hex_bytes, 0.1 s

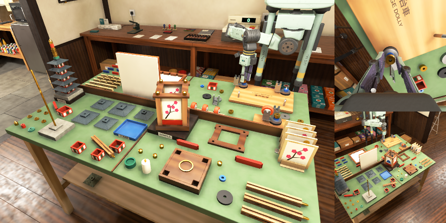R 433 567 1155, 0 100 0, -78 0 -62, 30. Base. Camera 642, -3 56 83, 100 5 0

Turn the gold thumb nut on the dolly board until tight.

8008008008007FD56AC06800800800
